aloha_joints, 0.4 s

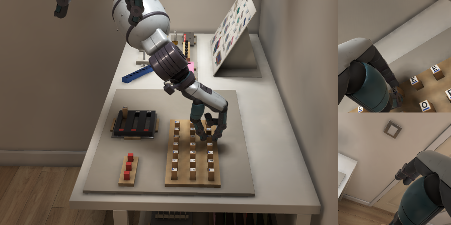R joints 99 50 -64 114 -114 94 -123, 669 -182 522, 0 0 -100, 100 0 0, 119, tips 21 -14 152, 30 130 154, 6 130 155. L joints 94 36 -117 80 45 -47 85, 832 227 53, 0 1 -100, -98 -20 -1, 1, tips 21 -42 152, 24 -73 154, 9 -54 89. Torso joints 552. Camera 984 -1036 768, -19 87 -45, 98 21 -1
[1.643, 0.624, -2.034, 1.390, 0.785, -0.817, 1.478, 0.01, 0.021, -0.042, 0.152, 0.024, -0.073, 0.154, 0.009, -0.054, 0.089, 1.727, 0.873, -1.124, 1.984, -1.992, 1.644, -2.142, 1.00, 0.021, -0.014, 0.152, 0.030, 0.130, 0.154, 0.006, 0.130, 0.155, 0.552]

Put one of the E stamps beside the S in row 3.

[1.704, 0.665, -2.028, 1.470, 0.818, -0.864, 1.457, 0.00, 0.022, -0.050, 0.150, 0.025, -0.065, 0.152, 0.009, -0.054, 0.082, 1.729, 0.873, -1.123, 1.986, -1.992, 1.645, -2.141, 1.00, 0.021, -0.014, 0.152, 0.030, 0.130, 0.154, 0.006, 0.130, 0.155, 0.551]
